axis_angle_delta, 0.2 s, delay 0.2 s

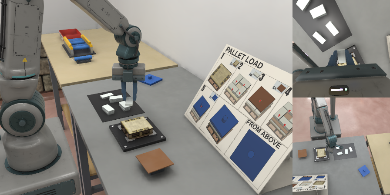R 410 74 92, 0 1 -100, 89 -45 0, 25. Base. Camera 88 -769 552, 37 81 -46, 91 -42 0

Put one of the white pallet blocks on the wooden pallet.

position: 0.4 -7.2 -0.5; rotation: -0.02 -0.01 1.00 17.0; gripper: 1.5
base: 0.0 0.0 0.0
